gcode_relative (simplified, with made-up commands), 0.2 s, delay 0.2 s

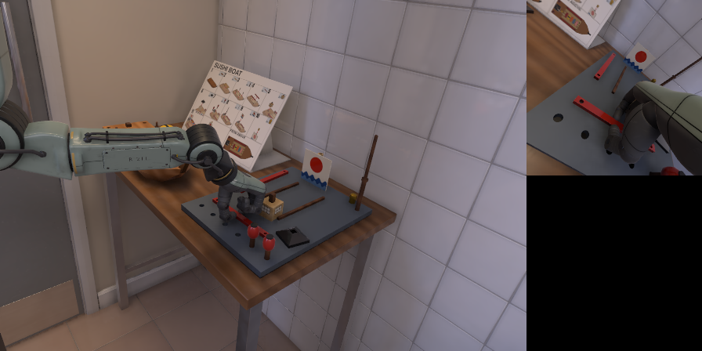R 501 56 855, 0 0 -100, 94 34 0, 2, tips 22 39 128, 24 70 130, 8 52 80, -13 49 71. Base. Camera 230 -644 1372, 38 80 -46, 92 -37 10

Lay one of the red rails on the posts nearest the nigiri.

G91 G1 X0.3 Y17.4 Z29.0 A0.5 B-0.1 C-0.5 S0.0
M100 (middle) 0.0 0.5 -1.0
M100 (ring) 0.0 0.6 -1.0
